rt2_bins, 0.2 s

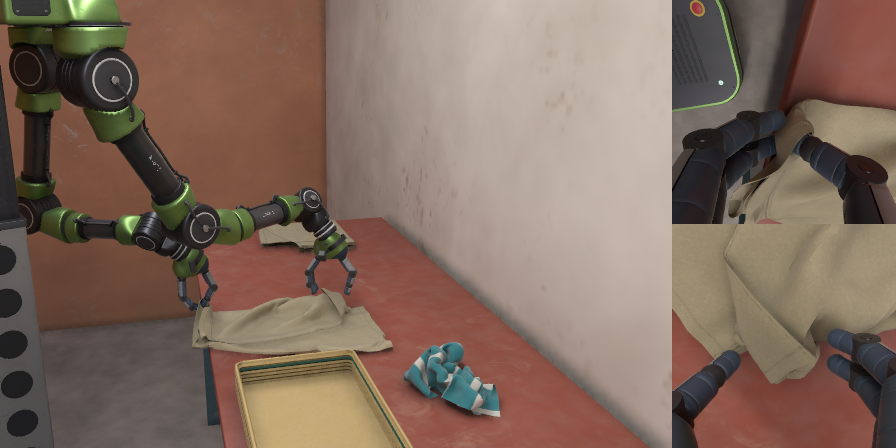R 652 -164 869, -1 0 -100, -71 71 1, 70, tips 0 -44 146, 12 43 147, -12 43 147. L 345 -23 843, 15 -11 -98, 97 -19 17, 0, tips 0 5 142, 12 -8 145, -12 -8 145. Base. Camera -295 -1588 1539, 54 80 -28, 83 -56 0

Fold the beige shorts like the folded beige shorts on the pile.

0 128 128 119 128 128 128 113 128 128 128 128 128 128 128 128 128 128 128 128 128 128 128 255 128 128 128 128 128 128 128 128 128 128 128 128
